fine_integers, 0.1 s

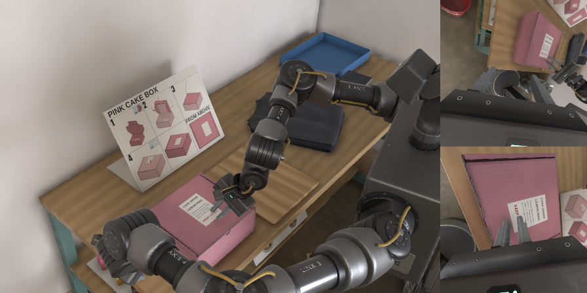R 507 140 143, 47 10 -88, 87 -21 44, 16. L 519 439 253, 12 -55 -83, -20 -83 52, 73. Base. Camera 46 980 1188, 37 -67 -64, -88 -48 1
50658,14023,14297,21904,18092,6499,1618,51922,43859,25342,25559,-2175,2319,7253,0,0,0

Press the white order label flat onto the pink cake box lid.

51739,14149,14580,22474,18629,7083,18,51934,43841,25349,25565,-2175,2320,7253,-1,-1,3
